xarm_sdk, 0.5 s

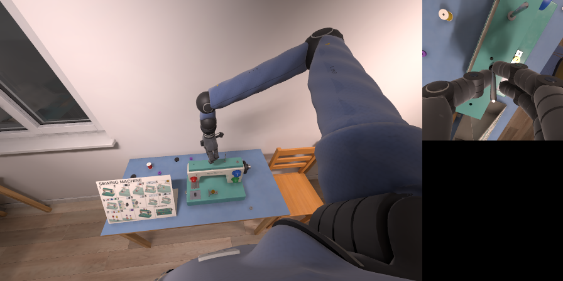R 623 -207 1083, -1 -3 -100, -99 -11 1, 2, tips 0 -10 176, 15 9 176, -15 21 178. Base. Head -20 45. Camera 134 -34 1744, 66 -24 -71, -34 -94 0
arm.set_servo_cartesian([623.3, -207.4, 1083.1, 179.3, -1.9, -83.6])
arm.set_gripper_position(12)
arm.move_thumb(0.0, -9.9, 176.1)
arm.move_index(15.2, 8.8, 176.3)
arm.move_middle(-15.2, 20.7, 177.8)
base.move(0.0, 0.0, 0.0)
head.move(-20.0, 44.9)

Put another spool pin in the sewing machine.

arm.set_servo_cartesian([626.0, -212.0, 1063.7, 180.4, -0.4, -83.7])
arm.set_gripper_position(0)
arm.move_thumb(0.0, -6.3, 174.9)
arm.move_index(15.2, 1.8, 173.3)
arm.move_middle(-15.2, 20.8, 177.8)
base.move(0.0, 0.1, 0.0)
